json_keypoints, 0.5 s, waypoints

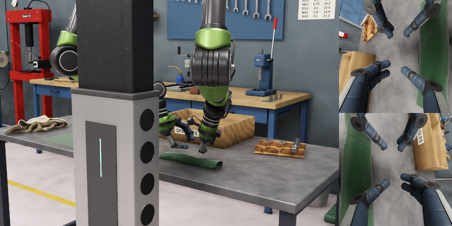R 320 -51 65, 62 42 -67, 73 0 68, 23, tips 0 -21 146, 12 19 147, -12 19 146. L 320 41 65, 61 -42 -67, -73 0 -68, 22, tips 0 21 145, 12 -19 147, -12 -19 146. Base. Camera -1011 -862 458, 79 59 -17, 60 -80 0
{"right": {"points": [245.7, -101.0, 145.1, 304.1, -50.7, 50.7, 335.5, -50.9, 79.8], "thumb": [0.0, -20.7, 145.6], "index": [11.5, 19.1, 146.7], "middle": [-11.5, 19.1, 146.3]}, "left": {"points": [246.8, 91.7, 144.9, 304.9, 41.0, 50.6, 336.0, 40.8, 79.4], "thumb": [0.0, 20.6, 145.3], "index": [11.5, -18.9, 146.5], "middle": [-11.5, -18.8, 146.4]}, "base": [0.0, 0.0, 0.000]}

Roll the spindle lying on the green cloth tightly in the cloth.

{"right": {"points": [217.0, -101.2, 126.1, 275.1, -50.7, 31.5, 307.0, -50.8, 61.1], "thumb": [0.0, -21.2, 145.3], "index": [11.5, 19.1, 146.3], "middle": [-11.5, 19.5, 146.4]}, "left": {"points": [218.0, 92.0, 125.8, 276.0, 41.1, 31.5, 307.4, 40.9, 60.6], "thumb": [0.0, 21.0, 145.1], "index": [11.5, -19.3, 146.6], "middle": [-11.5, -19.2, 146.5]}, "base": [0.1, 0.0, 0.000]}
